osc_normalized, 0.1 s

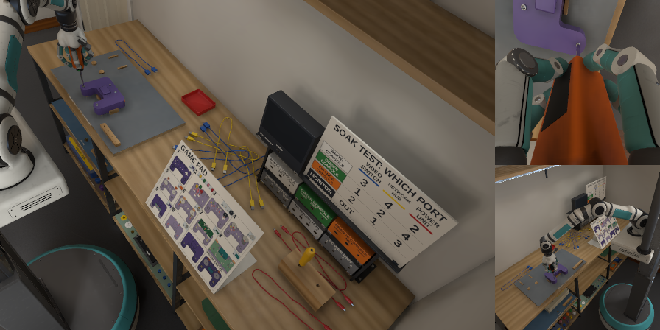R 478 545 996, 0 0 -100, -73 69 -1, 42, tips 0 -29 146, 27 -15 146, 25 19 146, -9 25 145, -23 -7 145. Base. Camera 59 -719 1983, 51 37 -78, 74 -65 17

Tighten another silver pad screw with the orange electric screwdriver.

[-0.001, 0.001, 0.006, 0.005, 0.005, 0.064, 0.66, 0.000, 0.000, 0.000, 0.000, 0.000, 0.000, 0.000, 0.000, 0.000, 0.000, 0.000, 0.000, 0.000, 0.000, 0.000, 0.000, 0.000, 0.000]
